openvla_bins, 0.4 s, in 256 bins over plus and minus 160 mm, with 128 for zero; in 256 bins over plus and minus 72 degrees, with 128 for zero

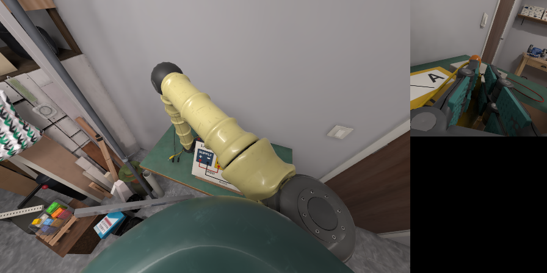R 128 69 892, 100 2 1, -1 75 -66, 12. Base. Head -34 49. Camera 815, 0 -66 -75

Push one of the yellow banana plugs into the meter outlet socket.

128 128 128 129 128 128 64 128 128 128 128 128
